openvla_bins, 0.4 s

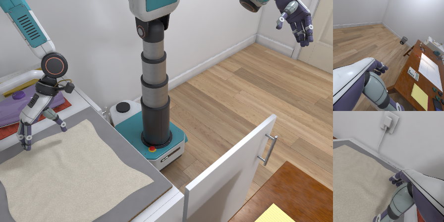R -363 79 815, 12 83 54, -73 45 -52, 93, tips 15 -10 122, 21 103 119, 4 105 123, -13 105 119, -28 102 98. L 397 -241 839, -27 92 -27, -91 -34 -23, 93, tips 15 10 122, 21 -103 119, 4 -105 123, -13 -106 119, -28 -102 98. Camera 1491, 0 -73 -68

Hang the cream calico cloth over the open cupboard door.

129 133 131 128 127 127 255 128 128 128 128 128 128 128 128 128 128 128 128 128 128 128 128 128 128 128 128 128 255 128 128 128 128 128 128 128 128 128 128 128 128 128 128 128
